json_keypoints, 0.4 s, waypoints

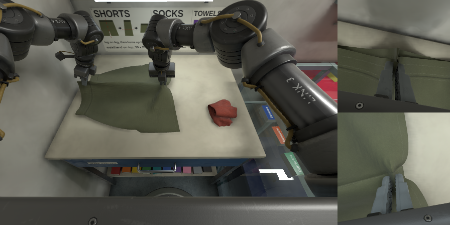R 654 29 211, 26 0 -96, -1 -100 0, 8. L 649 413 216, 0 43 -90, 100 -1 0, 6. Base. Head 0 54. Camera 124 0 696, 58 0 -81, 0 -100 0
{"right": {"points": [622.2, 29.2, 326.5, 654.1, 43.3, 210.8, 653.7, 14.9, 210.8]}, "left": {"points": [648.7, 361.7, 324.2, 662.4, 412.6, 215.6, 636.0, 412.9, 215.6]}, "base": [0.0, 0.0, 0.000], "head": [0.001, 0.951]}

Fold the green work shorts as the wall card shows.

{"right": {"points": [617.1, 24.7, 345.5, 648.8, 36.6, 229.7, 648.5, 12.0, 229.7]}, "left": {"points": [646.3, 356.3, 341.9, 659.1, 407.4, 233.3, 634.2, 407.7, 233.4]}, "head": [0.002, 0.951]}
